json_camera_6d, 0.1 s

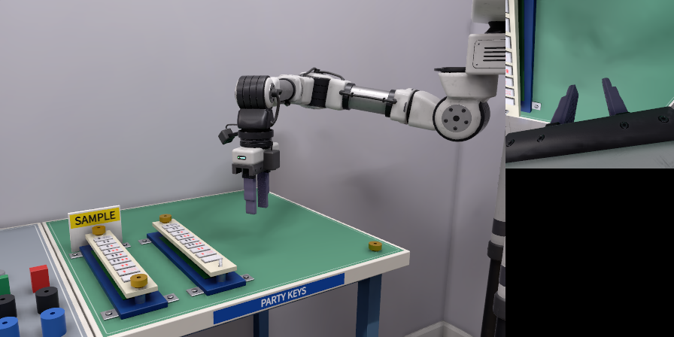R 9 73 958, 2 98 21, 49 -20 85, 39. Base. Camera 1186, -1 -98 -22
{"arm": {"position": [0.009, 0.073, 0.958], "rotation": [-0.872, -0.089, 0.481, 0.489, -0.195, 0.850], "gripper": 0.039}, "base": [0.000, 0.000, 0.000]}

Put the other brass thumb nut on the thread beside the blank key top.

{"arm": {"position": [0.058, 0.074, 0.950], "rotation": [-0.979, -0.021, 0.203, 0.203, -0.215, 0.955], "gripper": 0.039}, "base": [0.000, 0.000, 0.000]}
